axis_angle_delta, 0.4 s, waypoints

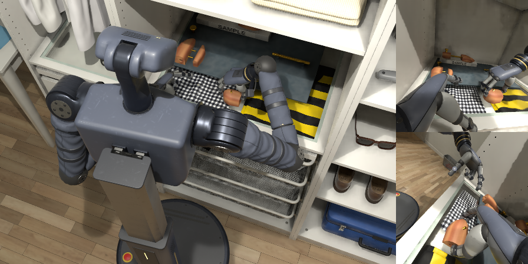R 430 -170 991, 1 0 -100, 12 99 1, 62, tips 15 8 125, 24 85 126, 6 84 125, -10 42 56, -22 42 51. L 381 -10 1033, 17 -77 -62, -98 -8 -17, 96, tips 15 12 123, 24 -105 124, 6 -106 125, -10 -40 66, -22 -39 60. Base. Camera -547 -356 2424, 48 16 -86, 26 -97 -4

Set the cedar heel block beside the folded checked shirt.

right position: 0.0 0.0 0.0; gripper: 7.8; thumb: 0.0 -0.8 0.0; index: 0.0 0.8 0.0; middle: 0.0 0.9 0.0; ring: 0.0 -0.2 0.4; little: 0.0 -0.2 0.2
left position: 0.0 0.0 0.0; thumb: 0.0 0.0 0.0; index: 0.0 0.0 0.0; middle: 0.0 0.0 0.0; ring: 0.0 0.0 0.1; little: 0.0 0.0 0.0
base: 0.0 0.0 0.0
